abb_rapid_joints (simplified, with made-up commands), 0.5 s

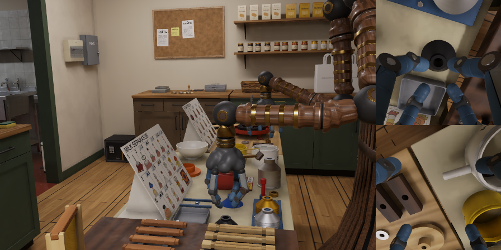R joints 51 -15 -26 125 -7 -112 -49, 399 -349 920, -1 0 -100, 93 36 -1, 148, tips 0 -84 179, 84 0 179, 0 84 179, -83 0 179. L joints 95 41 -99 98 40 -89 -21, 515 504 872, 1 0 -100, -88 48 -1, 46, tips 0 33 179, 32 0 179, 0 -33 179, -33 0 179. Torso joints 553. Base. Camera 382 1612 1337, 22 -96 -19, -98 -22 -3
T_ROB_R: MoveAbsJ [50.5,-14.9,-26.0,125.2,-7.1,-111.9,-48.8], v10, fine, tool0;
T_ROB_R: g_MoveTo 148.3;
T_ROB_R: Set_thumb [0.0,-84.1,179.1];
T_ROB_R: Set_index [84.0,0.1,178.9];
T_ROB_R: Set_middle [0.2,83.8,179.2];
T_ROB_R: Set_ring [-83.2,0.2,178.9];
T_ROB_L: MoveAbsJ [94.5,41.0,-99.4,97.8,40.4,-89.4,-21.0], v10, fine, tool0;
T_ROB_L: g_MoveTo 46.2;
T_ROB_L: Set_thumb [0.0,32.8,178.9];
T_ROB_L: Set_index [32.3,-0.3,179.1];
T_ROB_L: Set_middle [0.3,-32.9,178.6];
T_ROB_L: Set_ring [-32.7,0.1,178.8];
Set_torso [553.4];
Set_base [0.0,0.0,0.0];

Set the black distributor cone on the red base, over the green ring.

T_ROB_R: g_MoveTo 148.9;
T_ROB_R: Set_thumb [0.0,-84.4,179.1];
T_ROB_R: Set_index [84.1,0.1,178.8];
T_ROB_R: Set_middle [0.2,84.2,179.2];
T_ROB_R: Set_ring [-83.6,0.3,178.9];
T_ROB_L: MoveAbsJ [94.1,40.4,-99.9,96.1,39.5,-88.1,-21.4], v20, fine, tool0;
T_ROB_L: g_MoveTo 46.4;
T_ROB_L: Set_thumb [0.0,32.9,178.9];
T_ROB_L: Set_index [32.5,-0.3,179.1];
T_ROB_L: Set_middle [0.3,-33.1,178.7];
T_ROB_L: Set_ring [-32.9,0.1,178.8];
Set_base [0.1,0.1,0.0];
